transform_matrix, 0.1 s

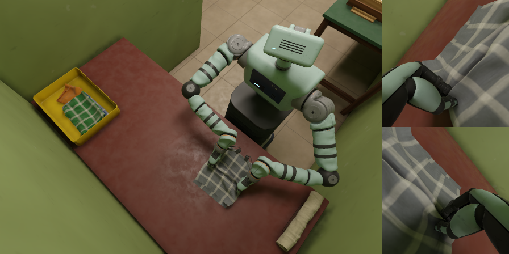R 498 53 13, -1 0 -100, 100 4 -1, 0, tips 13 33 104, 18 45 105, 4 42 105. L 492 230 14, 1 0 -100, -100 -4 -1, 0, tips 13 -29 104, 18 -41 105, 3 -43 105. Base. Camera 806 182 1178, -29 -28 -91, -72 69 1
right matrix: -0.045 0.999 -0.006 0.498 0.999 0.045 0.002 0.053 0.002 -0.006 -1.000 0.013; gripper: 0.000; thumb: 0.013 0.033 0.104; index: 0.018 0.045 0.105; middle: 0.004 0.042 0.105
left matrix: 0.040 -0.999 0.006 0.492 -0.999 -0.040 0.002 0.230 -0.001 -0.007 -1.000 0.014; gripper: 0.000; thumb: 0.013 -0.029 0.104; index: 0.018 -0.041 0.105; middle: 0.003 -0.043 0.105
base: 0.000 0.000 0.000

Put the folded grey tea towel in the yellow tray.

right matrix: -0.044 0.999 -0.007 0.499 0.999 0.044 0.000 0.052 0.000 -0.007 -1.000 0.013; thumb: 0.017 0.061 0.090; index: 0.016 0.028 0.096; middle: 0.004 0.031 0.100
left matrix: 0.042 -0.999 0.004 0.492 -0.999 -0.042 0.000 0.231 0.000 -0.004 -1.000 0.014; thumb: 0.016 -0.059 0.090; index: 0.014 -0.020 0.093; middle: 0.004 -0.033 0.100
